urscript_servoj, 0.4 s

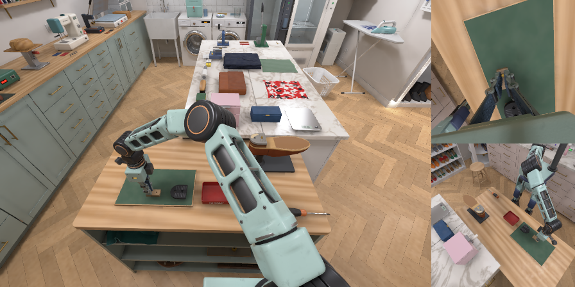R joints -22 70 43 72 -51 57 -16, 454 436 44, 0 0 -100, 100 -1 0, 8. Torso joints 445. Base. Camera 1 135 766, 72 1 -69, 2 -100 0
servoj([-0.3880, 1.2276, 0.7542, 1.2592, -0.8850, 0.9917, -0.2801])
rq_move(240)
set_torso([0.445])
set_base([0.000, 0.000, 0.0000])

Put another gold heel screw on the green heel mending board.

servoj([-0.3866, 1.2249, 0.7535, 1.2644, -0.8847, 0.9887, -0.2790])
rq_move(218)
